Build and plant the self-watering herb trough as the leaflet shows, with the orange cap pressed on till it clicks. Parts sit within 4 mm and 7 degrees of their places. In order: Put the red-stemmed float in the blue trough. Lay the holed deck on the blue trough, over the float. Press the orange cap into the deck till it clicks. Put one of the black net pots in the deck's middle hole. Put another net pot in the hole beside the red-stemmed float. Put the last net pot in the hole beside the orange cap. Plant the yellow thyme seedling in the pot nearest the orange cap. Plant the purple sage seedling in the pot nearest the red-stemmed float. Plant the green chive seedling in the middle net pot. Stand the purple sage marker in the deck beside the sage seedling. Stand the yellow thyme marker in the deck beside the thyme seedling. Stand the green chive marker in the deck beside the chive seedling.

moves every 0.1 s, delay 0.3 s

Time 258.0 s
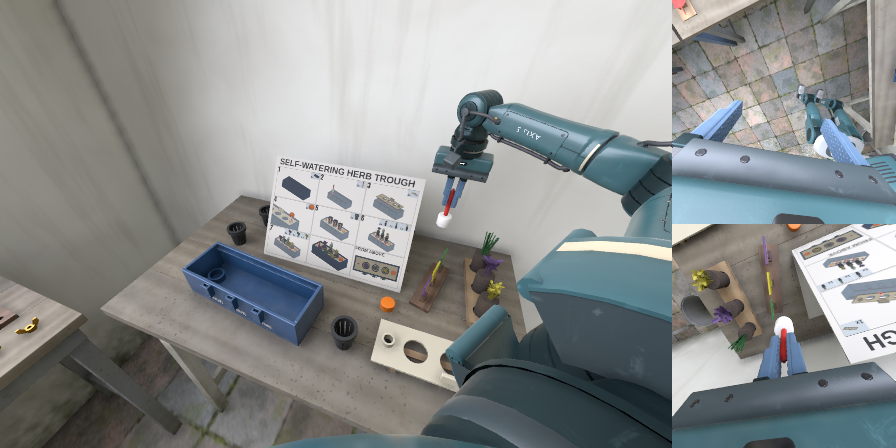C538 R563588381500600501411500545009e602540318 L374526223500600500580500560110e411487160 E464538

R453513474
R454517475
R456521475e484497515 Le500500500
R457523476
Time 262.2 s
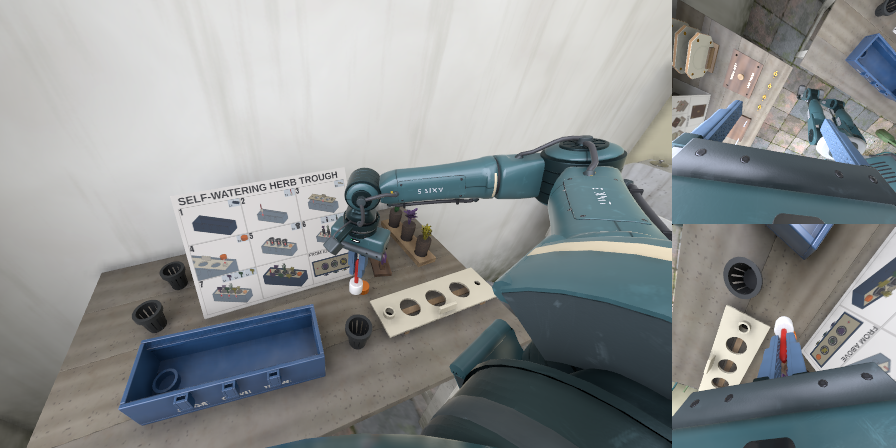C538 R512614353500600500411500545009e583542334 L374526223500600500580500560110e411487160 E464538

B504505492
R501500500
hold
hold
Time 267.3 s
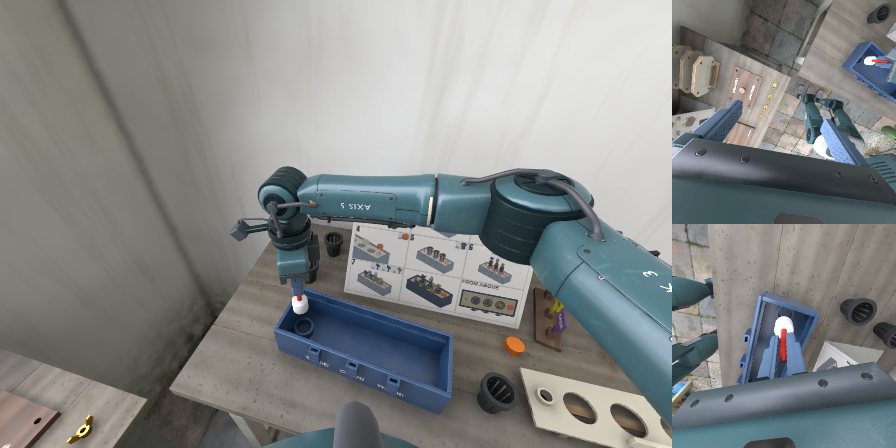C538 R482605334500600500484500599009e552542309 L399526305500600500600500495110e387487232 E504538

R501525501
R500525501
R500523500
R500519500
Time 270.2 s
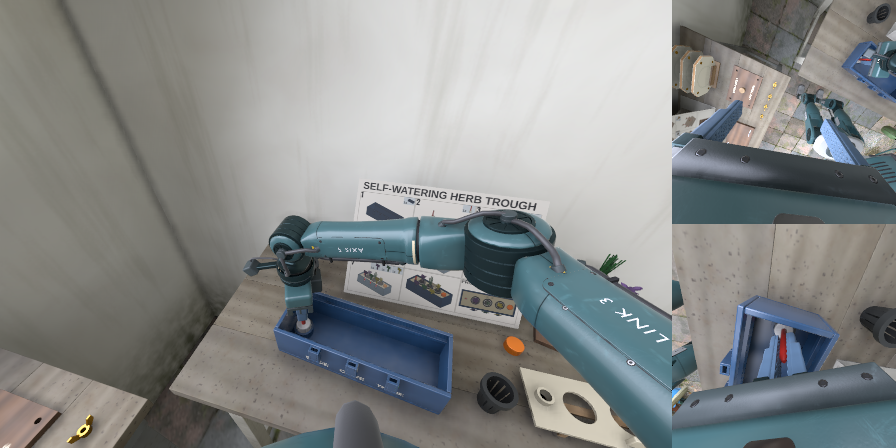C538 R482627335501600500483500599009e549554308 L399525305500600500600500495110e387487232 E504538

hold
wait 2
R500500500500500500515
hold
hold
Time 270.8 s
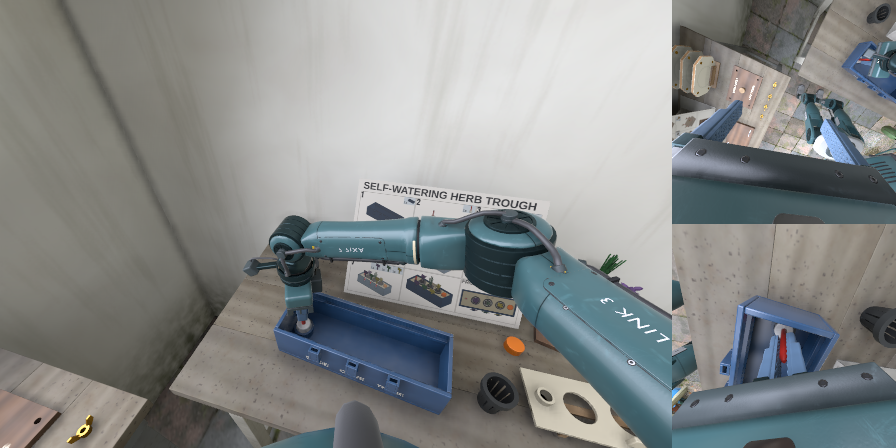C538 R482627334501600500483500599009e549554307 L399526305500600500600500495110e387487232 E504538

hold
hold
hold
R500489500
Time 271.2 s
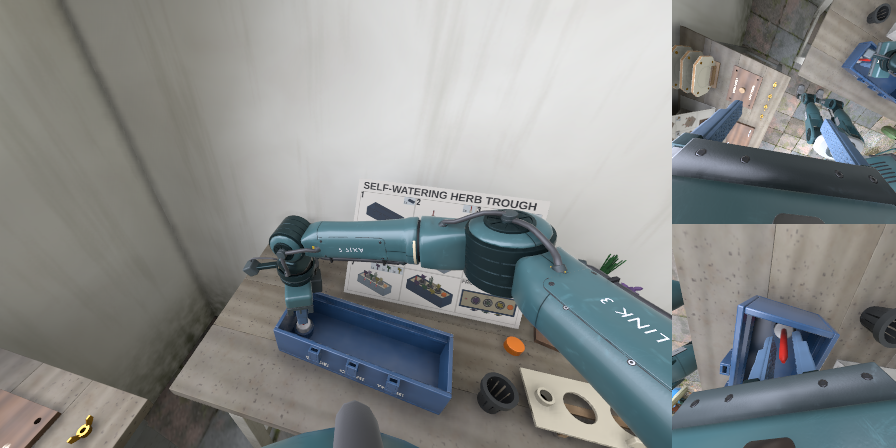C538 R482627334501600500483500599024e549554307 L399526305500600500600500495110e387487232 E504538

R501477499
R506469498
R515469495
R531478489500501500500
R545490484500502500500
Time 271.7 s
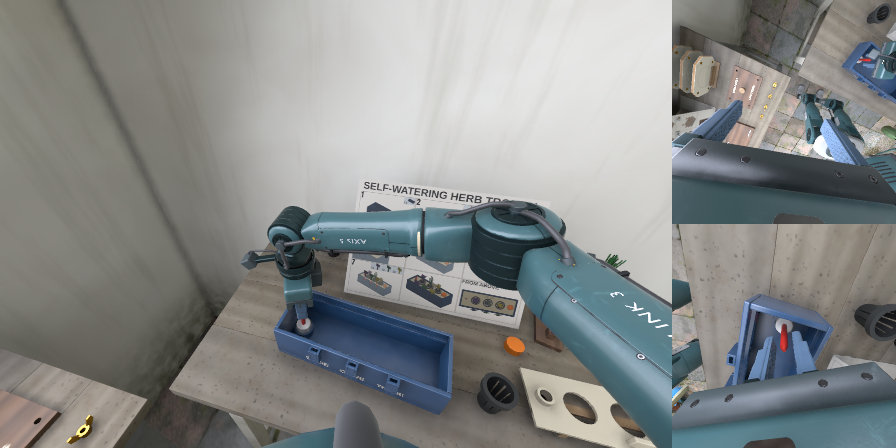C538 R483619334500600500483500599024e552549308 L399526305501600500600500495110e387487232 E504538

R552496482500503500500
R552499481499503500500
R552500481499504499500
R552501482500505499503
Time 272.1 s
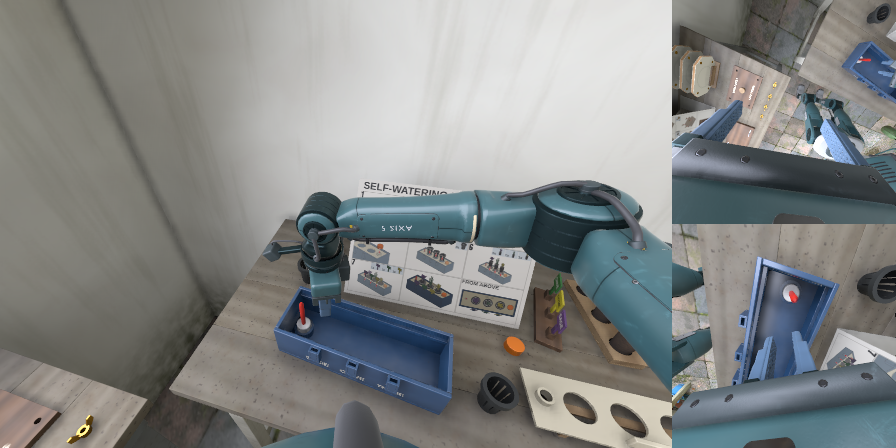C538 R500612328500600501486499599024e571544308 L399526305501600500600499495110e387487232 E504538

R552501482500505500500
R552501481499505500504
R552502481499506499500
R552502481499506499500
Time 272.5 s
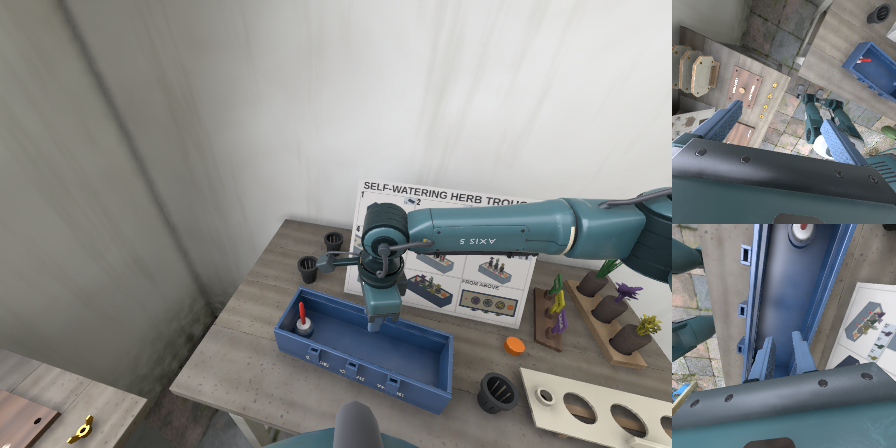C538 R523612320500600501493499600027e594543300 L399526305501600500600499495110e387487232 E504538

R552502482500505500500e541495462
R551503482500505500503
R551503482500505500500
R551503481500505499500
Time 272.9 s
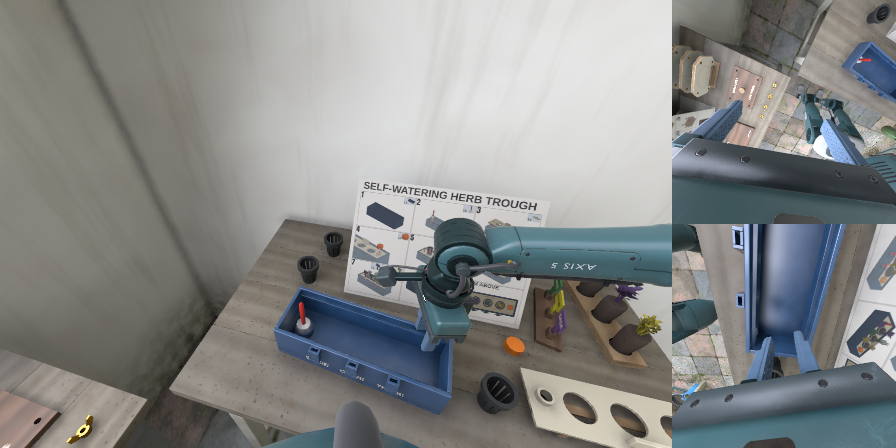C538 R546613312500600500501500600029e614542285 L399526305501600500600499495110e387487232 E504538

R551504481499505499500
R551504482499505500504
R552505482500506500500
R552505482500506499500
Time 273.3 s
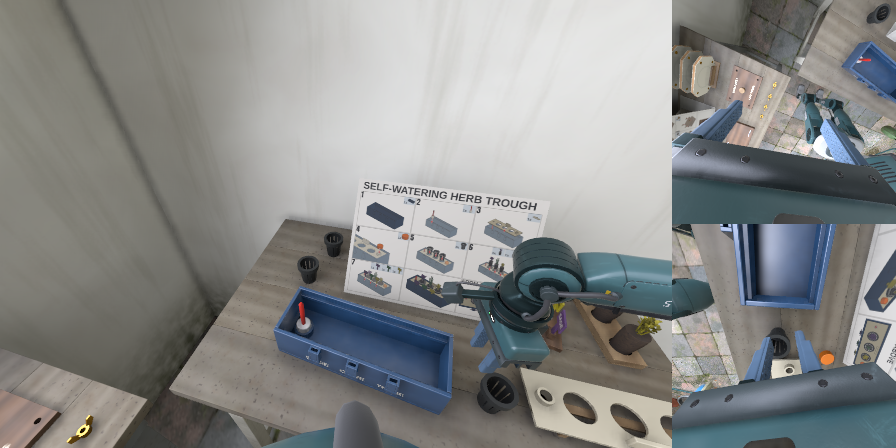C538 R568614303500600500509500600032e628542263 L399525305501600500600499495110e387487232 E504538

R551506482500505499500
R551506483500505500500
R551507482500505500500
R551508482500504500500
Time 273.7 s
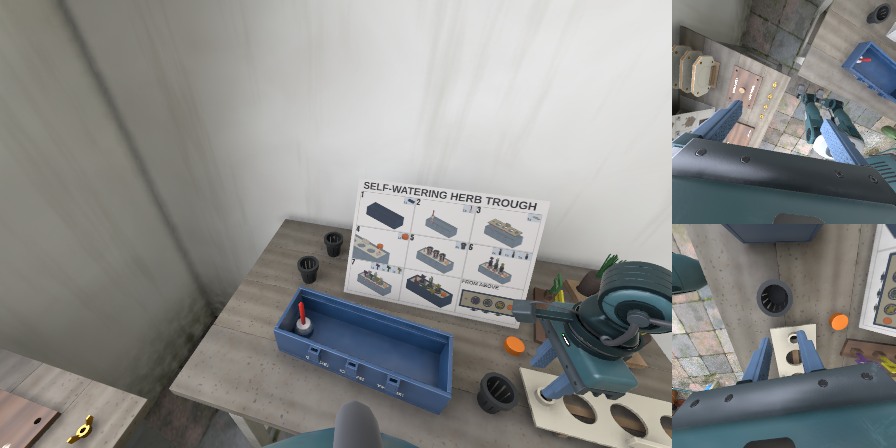C538 R590616295500600500517500599036e635542238 L399525305501600500600499495110e387487232 E504538

R550510482500503499500e495500464
R548512483500503499500e494501471
R542514486e495502480
R533514489
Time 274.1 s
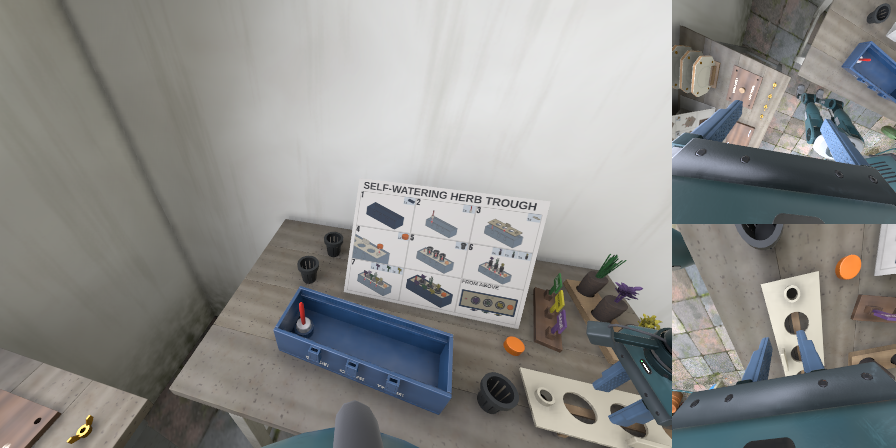C538 R613620287500600500523500597036e634542219 L399525305501600500600500495110e387487232 E504538

R520512493
R510509496
R504506499
R501503500
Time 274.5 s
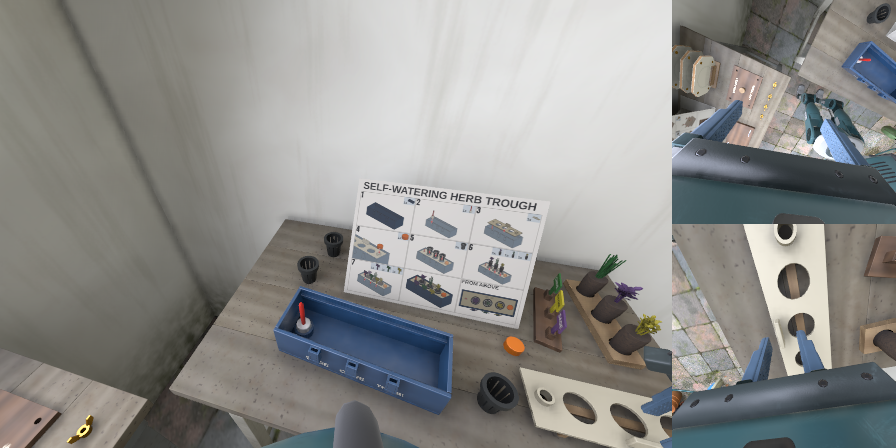C538 R627626282500600500524500597036e633542213 L399526305500600500600500495110e387487232 E504538

hold
hold
R499510497
R498519494
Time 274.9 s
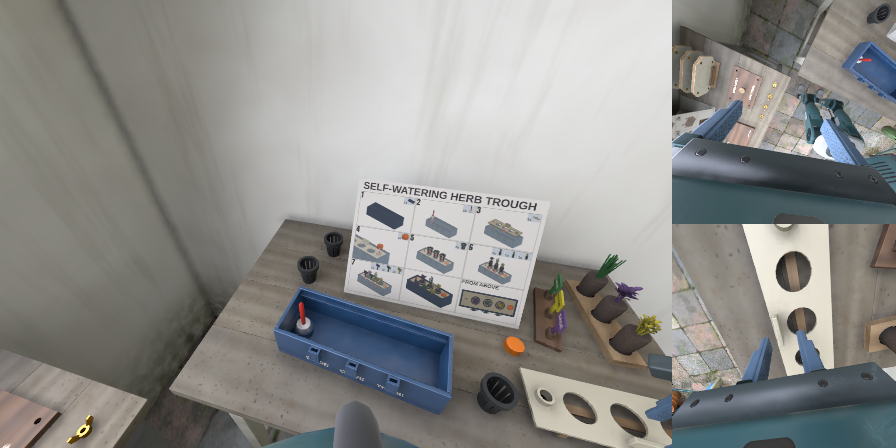C538 R628628282500600500524500597036e633542213 L399526305500600500600500495110e387487232 E504538

R498520495
R499516499
R500511500
R500507500
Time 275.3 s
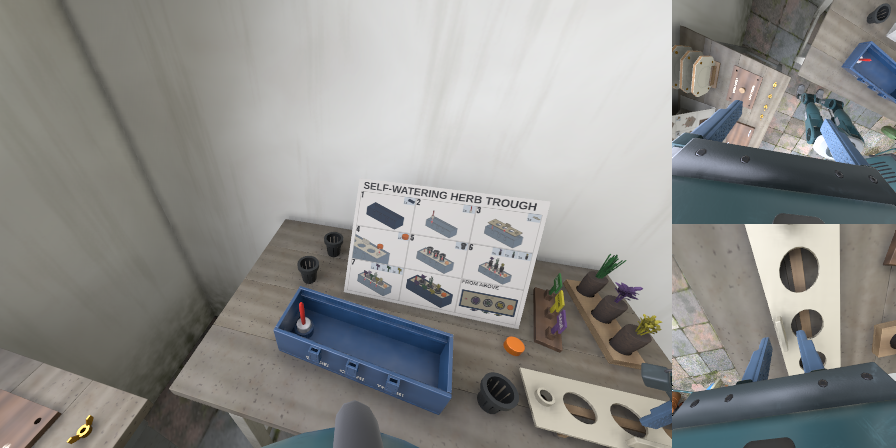C538 R627634280500600500524500597036e633542215 L399526305500600500600500495110e387487232 E504538

hold
R500502500
R500501500500500500464
hold
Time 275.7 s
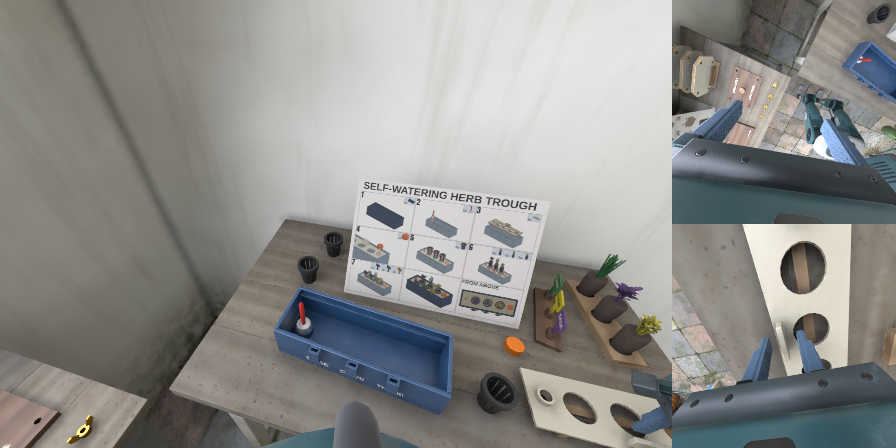C538 R627637280500600500524500597036e634542217 L399526305500600500600500495110e387487232 E504538

hold
hold
hold
hold
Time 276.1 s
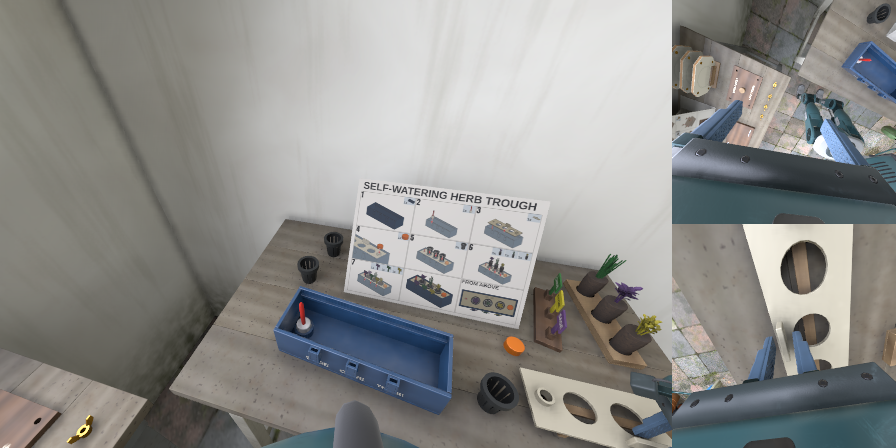C538 R627637280500600500524500597016e634542217 L399526305500600500600500495110e387487232 E504538

hold
hold
R499486501
R497472502
R487462505
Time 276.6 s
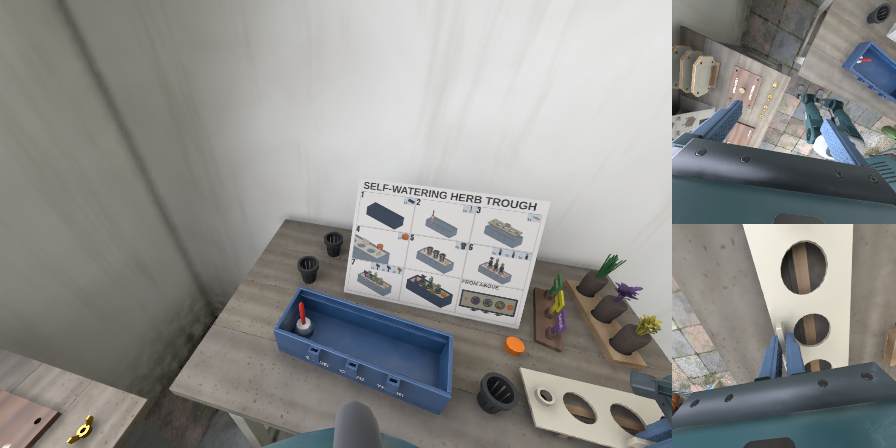C538 R627637280500600500524500597007e634542217 L399526305500600500600500495110e387487232 E504538

R476459509e498502494
R465463514e501504506
R459470517e504503518
R455477519
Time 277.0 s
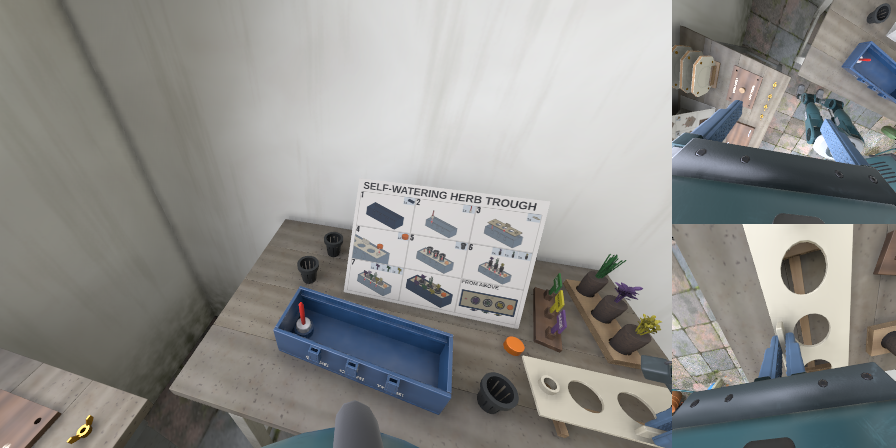C538 R622623282500600500524500597007e633542213 L399526305500600500600500495110e387487232 E504538

R453482519
R451485519
R451487520
R450489520
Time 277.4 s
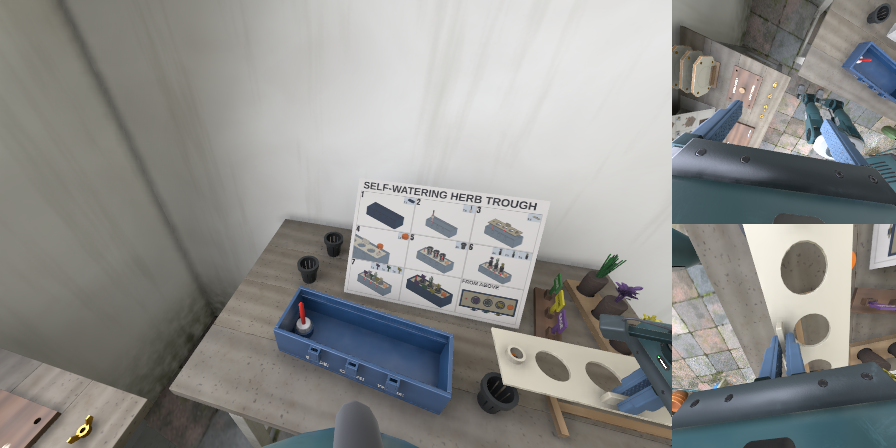C538 R603612290501600500524500597007e635542224 L399525305500600500600500495110e387487232 E504538

R450491520500500501500
R450494520e488493558 Le500500499
R451495521
R451497521
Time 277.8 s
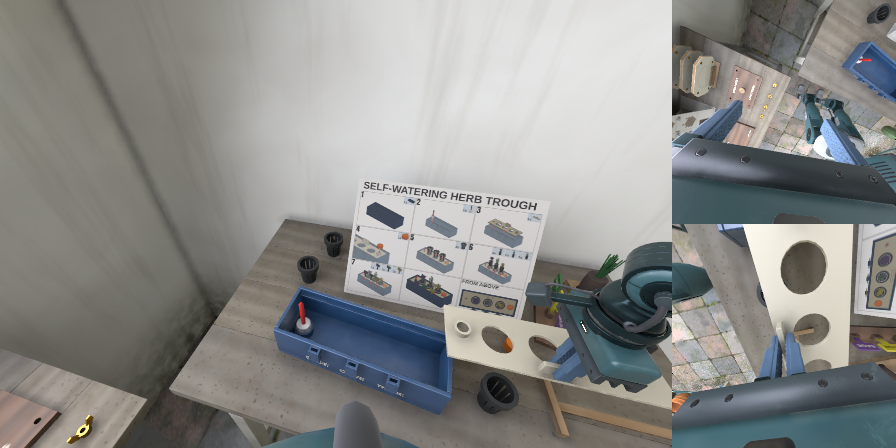C538 R581607299500600500524500597007e633541247 L399525305500600500600500495110e387487232 E504538

R452499519
R460502516
R469503512
R481504508
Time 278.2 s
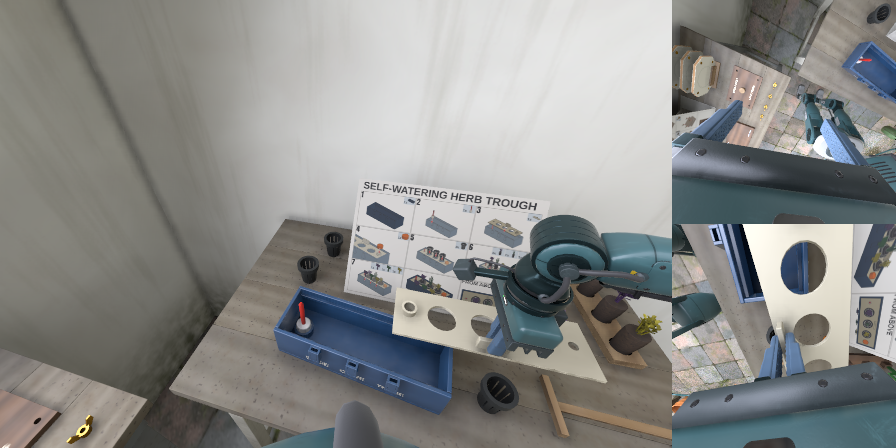C538 R560606308500600500525500597007e624539271 L399525305500600500600500495110e387487232 E504538

R490504504
R496503502500500500500
hold
R500500500
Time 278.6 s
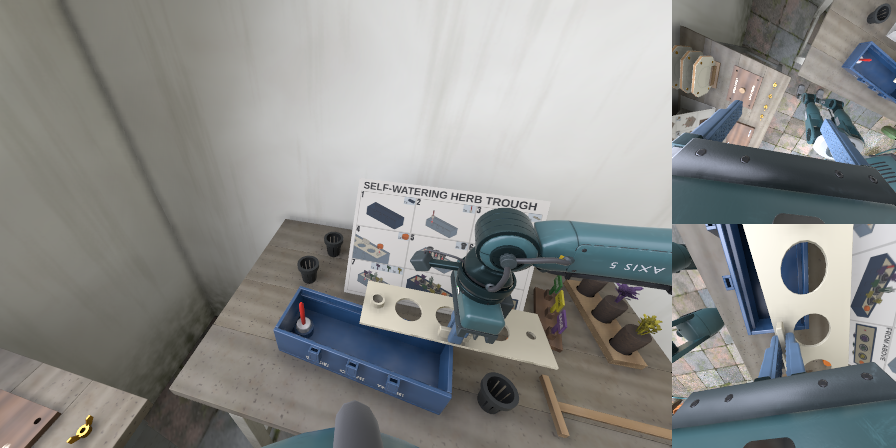C538 R550608312500600500524500597007e617540281 L399525305500600500600500495110e387487232 E504538

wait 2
B500501497
B500504487
B500508474
R500500500 B500512460
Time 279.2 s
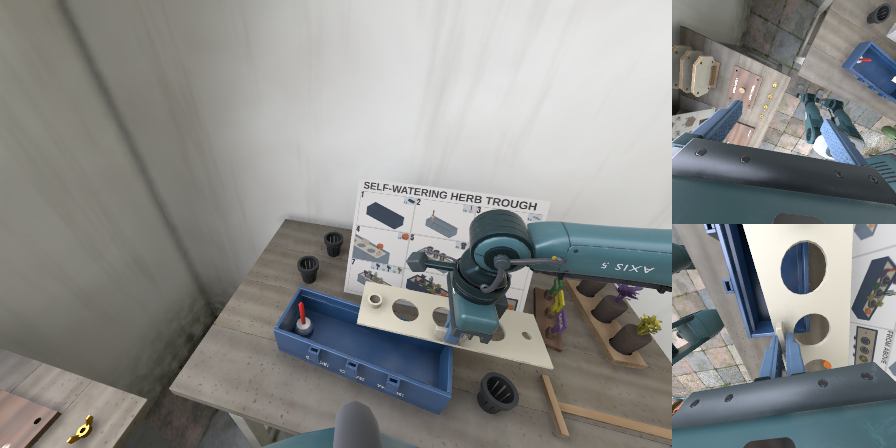C538 R550608312500600500525500597007e617540281 L399525305500600500600500495110e387487232 E504538

B500515448
B501518439
B501520433
B501522428
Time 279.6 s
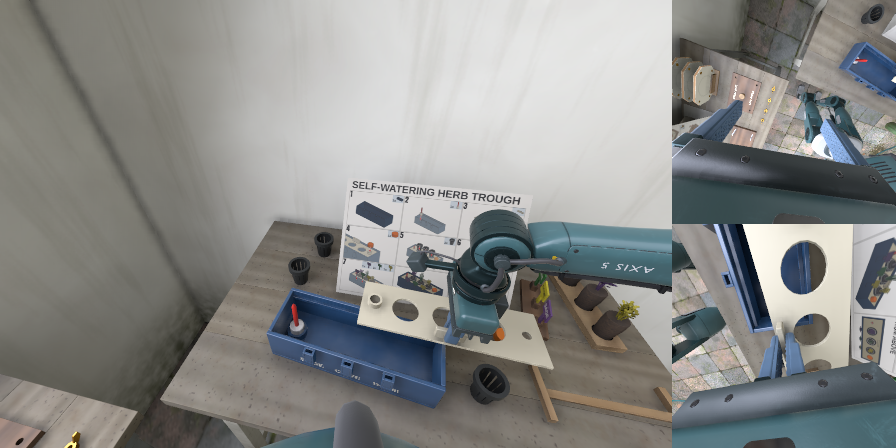C538 R550608312500600500525500597007e617541278 L399525305500600500600500495110e387487234 E504538

B501522425
B501522426
B501521431
B501519438
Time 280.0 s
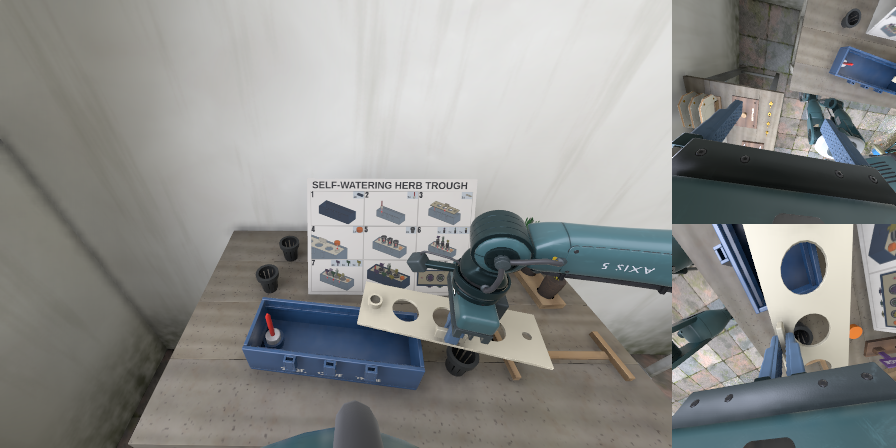C538 R550608312500600500525500597007e617541278 L399525305500600500600500495110e386487235 E504538

B501515447
B501512458
B500509471
B500505484
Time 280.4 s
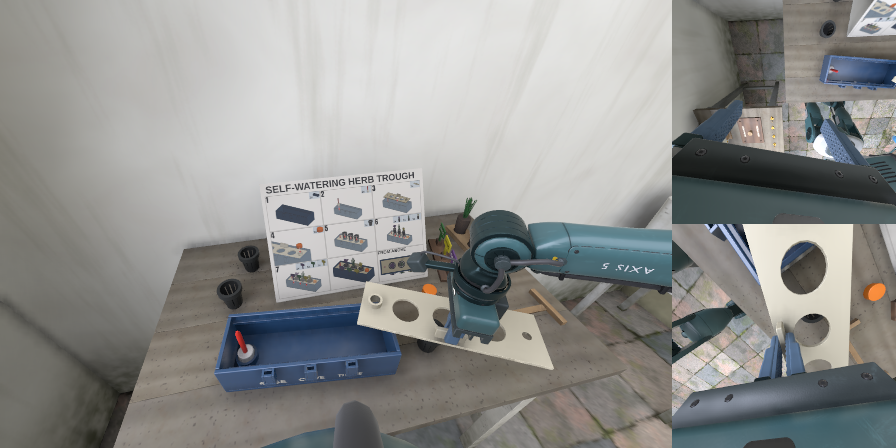C538 R550608312500600500525500597007e617541279 L399526305500600500600500495110e387487234 E504538

hold
hold
hold
hold
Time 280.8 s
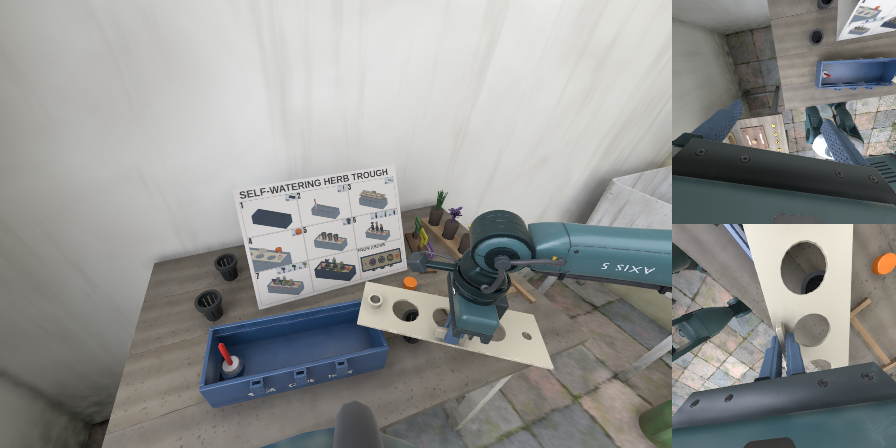C538 R550608312500600500525500597007e617541281 L399526305500600500600500495110e388487232 E504538

hold
R488497504500503500500
R477495508500507500500
R474495509500512500500
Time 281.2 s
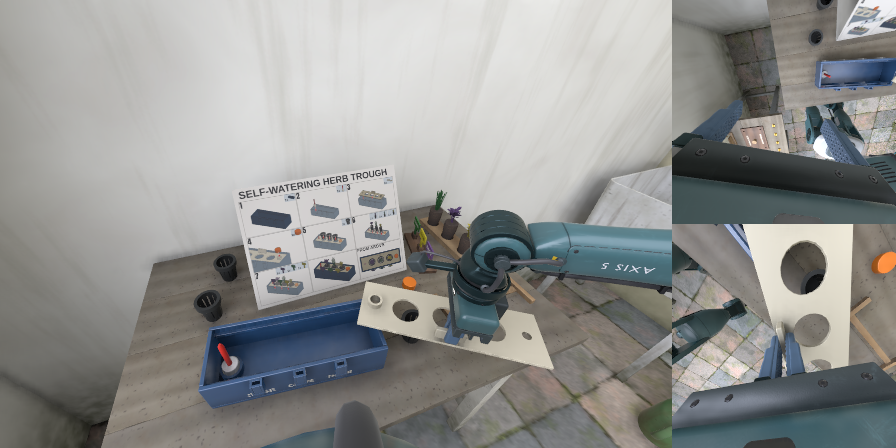C538 R550608312500600500525500597007e617541281 L399525305500600500600500495110e387487232 E504538

R475495509500516500500
R479496507501518500500
R483497506501518500500
R485497506500518500500
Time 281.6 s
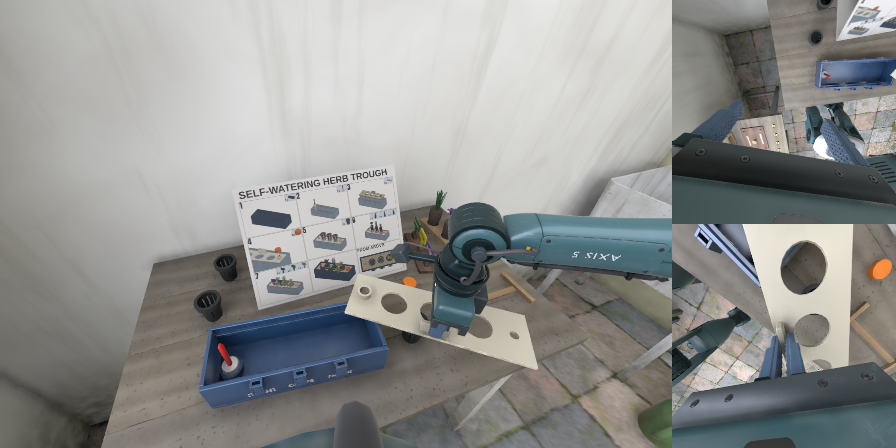C538 R541607315500600499538500593007e609540289 L399526305500600500600500495110e387487232 E504538

R485497505500518500500
R485497505500518500500
R486497505500519500500
R486498505501519500500
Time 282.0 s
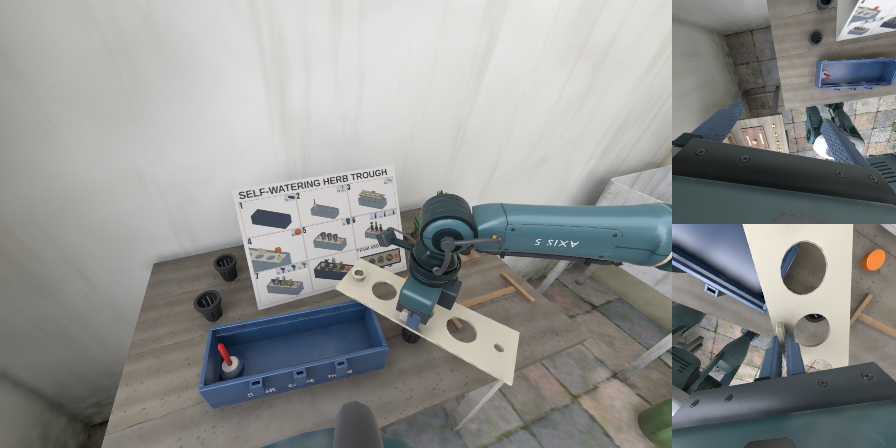C538 R533605318500600500562500579007e602541294 L399525305500600500600500495110e387487232 E504538

R486498505501518500500e486497508
R486497505500518500500e487497508
R486497505500518500500e488499507
R485498505500518500500e487499507
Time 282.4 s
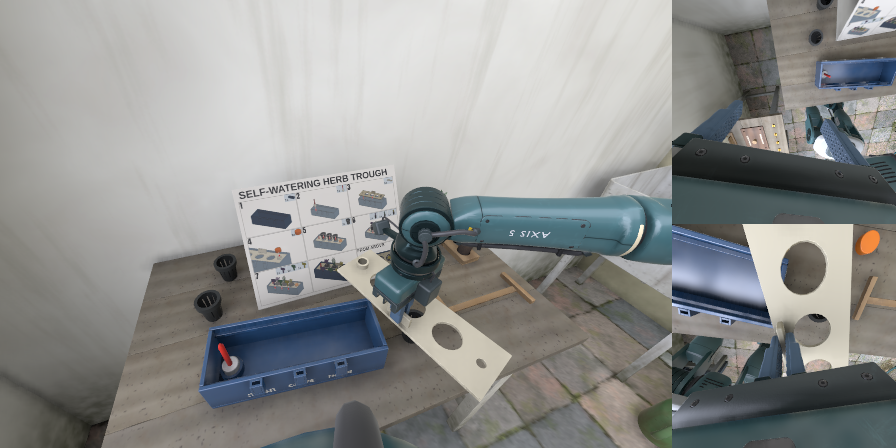C538 R527605320500600500581500558007e597540298 L399525305500600500600500495110e387487232 E504538

R485498505500518500500e487500507
R486497505500519500500e487499506
R486497505500519500500e487497506
R486498505500518500500
